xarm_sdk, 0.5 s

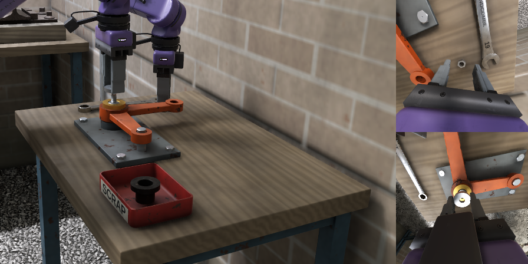R 457 -22 108, 0 0 -100, 7 -100 0, 38. L 616 73 36, 0 0 -100, 44 90 0, 54. Base. Camera 103 -1148 450, 42 84 -35, 90 -43 5
right.set_servo_cartesian([456.9, -22.2, 108.3, -179.9, 0.1, 4.0])
right.set_gripper_position(347)
left.set_servo_cartesian([615.7, 73.3, 36.3, -179.9, -0.1, 154.0])
left.set_gripper_position(487)
base.move(0.0, 0.0, 0.0)

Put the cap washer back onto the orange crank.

right.set_servo_cartesian([456.3, -22.9, 88.7, -180.0, 0.1, 4.0])
right.set_gripper_position(257)
left.set_servo_cartesian([615.5, 72.4, 19.3, -179.9, -0.1, 154.1])
left.set_gripper_position(306)
base.move(0.1, 0.0, 0.0)
